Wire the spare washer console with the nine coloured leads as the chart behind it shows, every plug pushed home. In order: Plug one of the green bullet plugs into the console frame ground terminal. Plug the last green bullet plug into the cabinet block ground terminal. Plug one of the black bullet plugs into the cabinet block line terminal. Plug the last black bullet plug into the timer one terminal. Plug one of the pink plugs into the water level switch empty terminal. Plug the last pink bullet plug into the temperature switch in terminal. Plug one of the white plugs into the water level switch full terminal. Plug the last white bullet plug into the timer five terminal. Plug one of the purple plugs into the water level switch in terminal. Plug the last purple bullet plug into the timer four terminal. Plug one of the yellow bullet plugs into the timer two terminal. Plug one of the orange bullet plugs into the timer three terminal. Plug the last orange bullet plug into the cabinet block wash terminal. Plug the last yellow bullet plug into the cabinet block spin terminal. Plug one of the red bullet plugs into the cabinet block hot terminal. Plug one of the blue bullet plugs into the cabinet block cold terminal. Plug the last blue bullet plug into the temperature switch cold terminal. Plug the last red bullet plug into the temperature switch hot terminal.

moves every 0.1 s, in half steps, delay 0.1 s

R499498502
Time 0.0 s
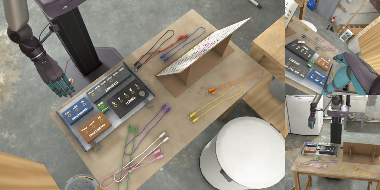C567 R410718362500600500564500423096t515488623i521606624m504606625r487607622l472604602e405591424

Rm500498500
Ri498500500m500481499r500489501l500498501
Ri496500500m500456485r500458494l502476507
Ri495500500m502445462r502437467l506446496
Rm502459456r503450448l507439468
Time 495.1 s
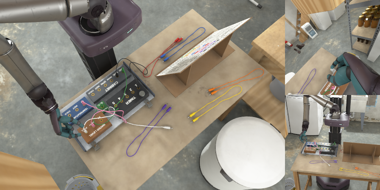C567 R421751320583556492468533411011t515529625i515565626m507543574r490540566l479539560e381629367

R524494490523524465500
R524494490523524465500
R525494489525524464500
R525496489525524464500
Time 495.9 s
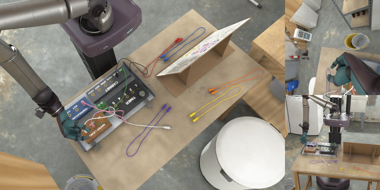C567 R429748315595522477468570436011t515529625i515565626m507543574r490540566l479539560e381634363

R530498492531518466500
R533498492533518467500
R533500492533516467500
R535500493535516468500
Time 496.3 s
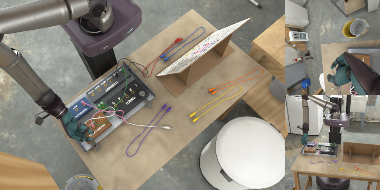C567 R434747313595508469478585453011t515529625i515565626m507543574r490540566l479539560e383635360

R536500494535514468500
R537500492536514469500
R539500493537514472500
R542500493538512473500
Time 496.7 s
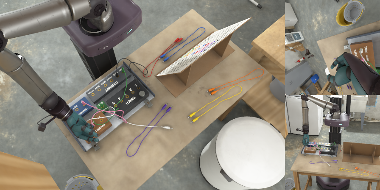C567 R440747311592497461491596473011t515529625i515565626m507543574r490540566l479539560e387636356

R543502494540510475500
R545502495542510476500
R546504498543510477500
R547504499543510477500
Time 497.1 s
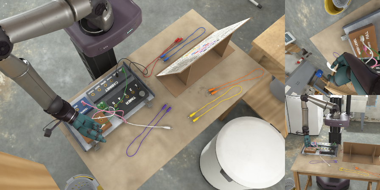C567 R447747309588493454505600496011t515529625i515565626m507543574r490540566l479539560e392636351

R549504500544508480500
R550506501545508481500
R553506501546506484500
R555506502546506486500
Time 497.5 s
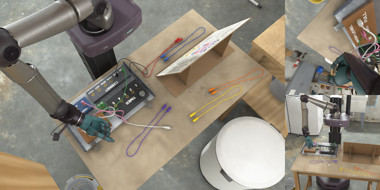C567 R454748309585495448518596521011t515529625i515565626m507543574r490540566l479539560e399636346

R558506504547504489500
R559506507549504490500
R559508510549502493500
R561508511550502496500
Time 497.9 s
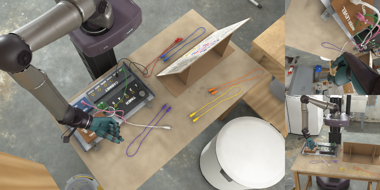C567 R464750309583504445526585545011t515529625i515565626m507543574r490540566l479539560e408635341

R562508512548502497500
R564508516550502499500
R565510519550500501500
R567510520550500506500
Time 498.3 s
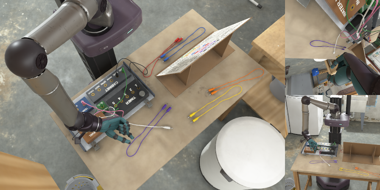C567 R474752311583518447528568567011t515529625i515565626m507543574r490540566l479539560e419635337

R567510523547498509500
R568508526548498512500
R568510529547498514500
R568510531547496516500
